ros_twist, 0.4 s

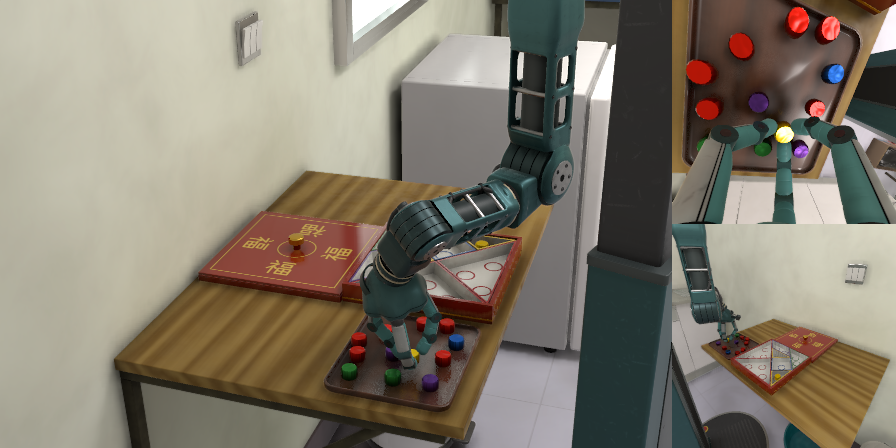R 160 201 40, -10 -20 -97, -99 -5 11, 20, tips 0 -18 152, 16 9 152, -16 9 152. Base. Camera -495 1176 820, 57 -70 -43, -79 -61 -4

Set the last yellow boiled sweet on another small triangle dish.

twist: {linear: {x: 0.077, y: -0.118, z: 0.065}, angular: {x: 0.01, y: -0.01, z: -0.36}}
gripper: {position: 0.006}
thumb: {thumb_x: 0.000, thumb_y: 0.000, thumb_z: 0.000}
index: {index_x: 0.000, index_y: 0.000, index_z: 0.000}
middle: {middle_x: 0.000, middle_y: 0.000, middle_z: 0.000}
cmd_vel: {linear: {x: 0.000, y: 0.000}, angular: {z: 0.000}}
